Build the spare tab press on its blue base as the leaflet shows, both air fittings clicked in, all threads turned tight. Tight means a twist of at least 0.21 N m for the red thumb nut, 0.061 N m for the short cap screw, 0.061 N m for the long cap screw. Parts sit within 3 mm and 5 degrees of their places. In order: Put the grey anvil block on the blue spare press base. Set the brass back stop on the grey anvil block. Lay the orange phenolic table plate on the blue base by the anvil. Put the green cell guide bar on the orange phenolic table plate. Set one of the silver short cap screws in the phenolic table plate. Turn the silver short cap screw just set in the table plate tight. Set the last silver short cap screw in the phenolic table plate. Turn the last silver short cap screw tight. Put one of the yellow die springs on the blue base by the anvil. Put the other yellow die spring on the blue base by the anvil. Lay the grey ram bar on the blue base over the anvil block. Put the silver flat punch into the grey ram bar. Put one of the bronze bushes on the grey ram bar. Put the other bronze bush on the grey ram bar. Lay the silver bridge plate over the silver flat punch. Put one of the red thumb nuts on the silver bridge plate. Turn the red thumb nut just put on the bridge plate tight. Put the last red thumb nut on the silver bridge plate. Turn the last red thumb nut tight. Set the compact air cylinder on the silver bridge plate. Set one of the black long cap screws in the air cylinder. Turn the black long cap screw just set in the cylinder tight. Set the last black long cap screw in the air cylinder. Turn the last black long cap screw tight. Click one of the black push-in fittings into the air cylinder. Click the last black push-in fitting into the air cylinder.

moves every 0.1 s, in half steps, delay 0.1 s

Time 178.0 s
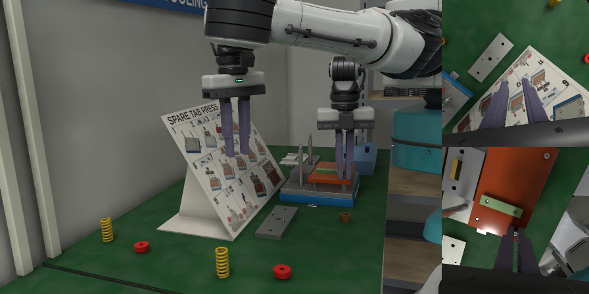C512 R573575482500600500598500479007e610498547 L506550457500600500410500455026e507484382

hold
hold
hold
R500496500
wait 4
R500496500500500500510
R500496500500500500508
hold
hold
R500502502500482500500
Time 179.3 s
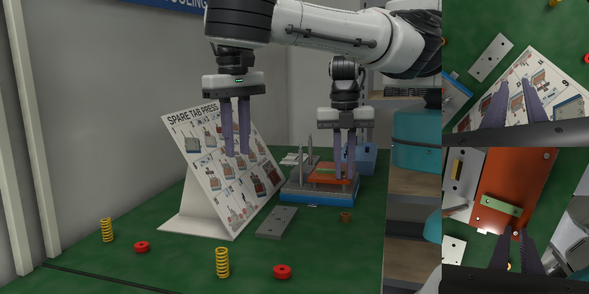C512 R573575482500600500598500479015e610498547 L506550457500600500410500455026e507484382

R500502502500440500500
R502500500500406500500
R502500500500394500500
R500500500500390500500
